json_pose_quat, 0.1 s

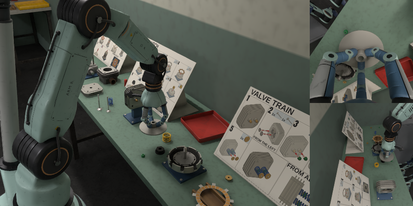R 394 124 124, -1 -1 -100, 96 27 -1, 19, tips 0 -18 146, 14 8 145, -16 9 145. Base. Camera -111 -691 769, 46 73 -50, 85 -53 1
{"arm": {"position": [0.394, 0.124, 0.124], "rotation": [0.001, -0.602, -0.798, 0.008], "gripper": 0.019, "thumb": [0.000, -0.018, 0.146], "index": [0.014, 0.008, 0.145], "middle": [-0.016, 0.009, 0.145]}, "base": [0.000, 0.000, 0.000]}

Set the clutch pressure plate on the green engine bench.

{"arm": {"position": [0.383, 0.169, 0.114], "rotation": [0.005, -0.556, -0.831, 0.009], "gripper": 0.005, "thumb": [0.000, 0.001, 0.136], "index": [-0.007, -0.005, 0.131], "middle": [0.007, -0.006, 0.131]}}
